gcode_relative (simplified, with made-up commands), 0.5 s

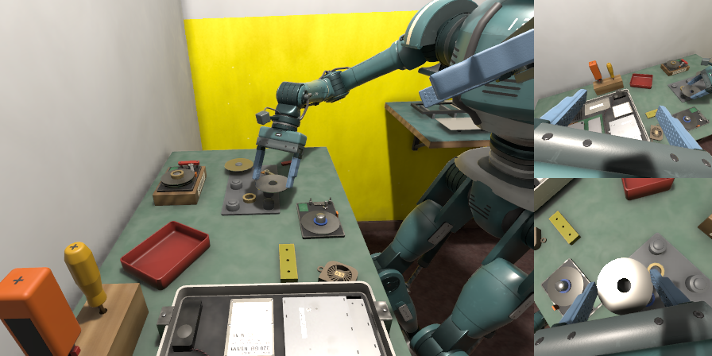R 508 -133 77, 34 37 -86, 74 -68 0, 83. L 432 268 381, 81 -36 -46, -54 -78 -33, 110. Base. Camera 657 532 461, -17 -86 -49, -98 22 -3

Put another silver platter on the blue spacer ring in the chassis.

T1 G91 G1 X-61.2 Y80.0 Z-7.0 A-0.1 B0.0 C12.3 S74.0
